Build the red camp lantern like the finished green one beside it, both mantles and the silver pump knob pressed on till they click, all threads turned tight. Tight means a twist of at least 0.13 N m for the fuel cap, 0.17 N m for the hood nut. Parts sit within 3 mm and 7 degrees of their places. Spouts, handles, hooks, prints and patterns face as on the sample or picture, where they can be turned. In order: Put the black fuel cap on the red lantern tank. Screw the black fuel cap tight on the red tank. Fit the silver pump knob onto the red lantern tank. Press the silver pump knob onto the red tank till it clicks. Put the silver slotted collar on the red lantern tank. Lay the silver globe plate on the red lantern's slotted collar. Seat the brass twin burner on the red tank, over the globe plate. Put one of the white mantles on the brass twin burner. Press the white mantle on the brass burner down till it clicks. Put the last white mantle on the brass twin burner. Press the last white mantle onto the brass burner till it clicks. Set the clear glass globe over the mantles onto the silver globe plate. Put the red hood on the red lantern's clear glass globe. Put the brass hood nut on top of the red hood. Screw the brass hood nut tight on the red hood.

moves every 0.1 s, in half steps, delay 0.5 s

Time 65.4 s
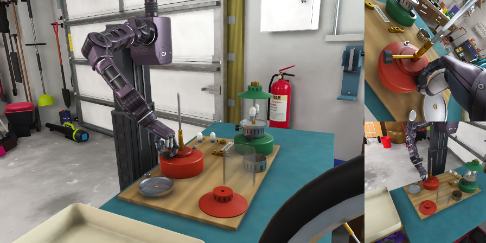C516 R481592475499600500597501477023t512521605i521556606m506556606r492534555l482533550e423504515

R501498503500524500500i498488496r500500498l501500498
R501498503500524500500t502517495m500491497r500500498
R501498506500524500500r500500498l500500498
R501498506500528500500
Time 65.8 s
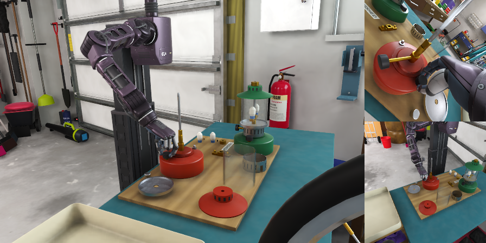C516 R480592475499600500592501460020t512523604i520555606m505555605r492534553l482533548e422503515

R501498506500538500500r500500498l500500498
R501498503498546499500
R501496503498550499500
R501496503498550499500r499501498l500501499
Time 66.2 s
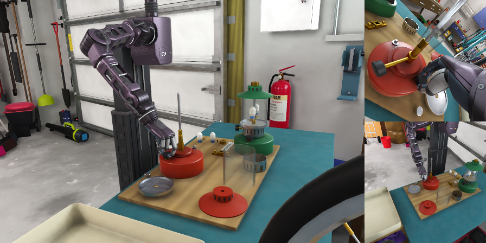C516 R480592476499600500584501446020t513523604i520555606m505555605r492534551l483533546e422502515

R502498501498562499500
R502498501498586499500
R502496501500604500500
R502496501500608500500
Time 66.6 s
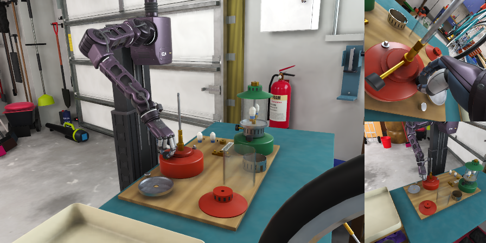C516 R480592476499600500568501427020t512523604i520555606m505555605r492533549l483533545e421502515

R501496503500588500500t503519494m500492497r500501499l500501499e545532493
R501496503499548502500
hold
R498496503500502500500
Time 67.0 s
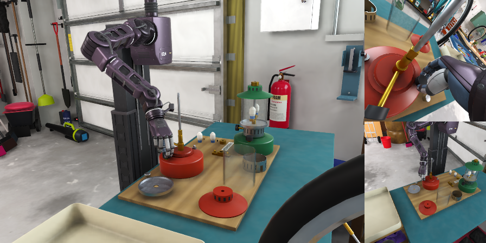C516 R480592476500600500515500401020t512522605i520555605m505555605r491534548l482534544e425507514

hold
R501496503
hold
hold
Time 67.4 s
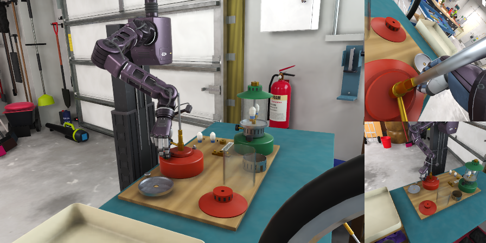C516 R480592476499600500475500403020t512522604i520555605m505555605r492535547l482535543e431511514

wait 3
R501494503500498500500t501511497i499494498m500496498r500501500
R501494503500490500500t500501500i500499500m500499500r500501500
R499496502500452500500t500498500i500502500m500502500r500499500
R499498502500410500500t500496500i500504500m500504500r500499500
R498498503500386500500t500496500i500504500m500504500
R498498503500388500500i500503500m500503500
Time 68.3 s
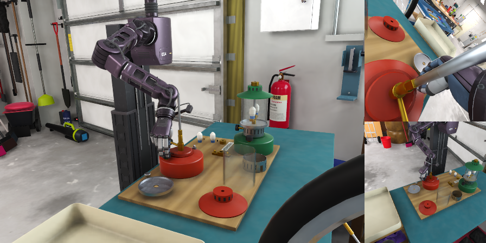C516 R480592476499600500475500403020t512522604i520555606m505555605r492535547l482535543e431511514

R499498502500414500500t500499500i500502500m500502500r500499502l500500502
R501500503500446500500t500501500r500499505l500499503
R501500503500464500500r500499504l501498505
R501500503501470498500l500499503
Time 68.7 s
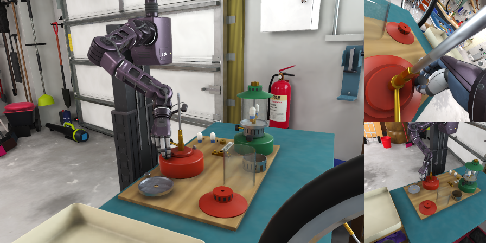C516 R480591476499600500526500404028t512518605i520559606m505559606r492535547l482535543e424505515

R501500503501470498500r500501503l500500503
R501500503500470500500i499500500r500501503l500500502
R499500504502470501500
R501500503502470501500r500500502
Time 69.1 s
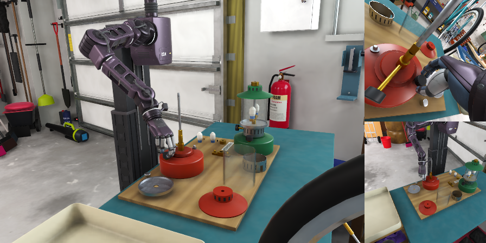C516 R480591476499600500564500424030t512518605i521561606m505561606r492534550l482534545e421502515

R502498501500472500500l500500501
R501498503497476501500
R501500506497476501500
R501500506500476500500
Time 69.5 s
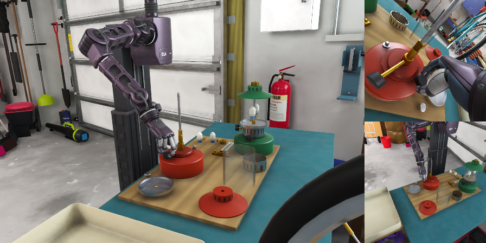C516 R480591476499600500579500439030t512518605i520561606m505561606r492534554l482533549e421501515

R502498504500476500500
R503496502500476500500
R502498504500476500500
R502498504500476500500
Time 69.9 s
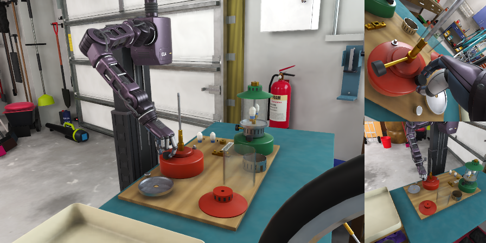C516 R480591475499600500589501454030t512518605i520561606m505561606r492534555l482533550e421502515

R502498504500480500500
hold
hold
hold
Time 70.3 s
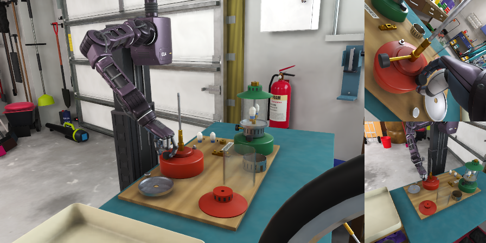C516 R480591475499600500595501469030t512518605i520561606m505561606r492534555l482533550e422503515

hold
hold
R502500501
hold
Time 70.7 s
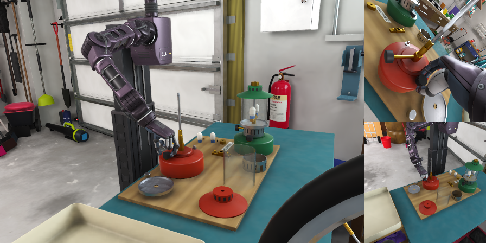C516 R480591476499600500598501480030t512518605i520561606m505561606r492534555l482533550e422504515

hold
R501500503
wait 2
R502498501500502500500t500506500i500493500m500494500
R502498501500504500500
R501498503500512500500t500506500i500496500m500494500
R499500502500520500500t500501500i500497499m500498499
R499500502500522500500t501507498i499493498m500495498
R499498502499522502500t502514496i499490497m500491496r500500497l501500498
R499498502499524502500t502518494i498488497m499489496
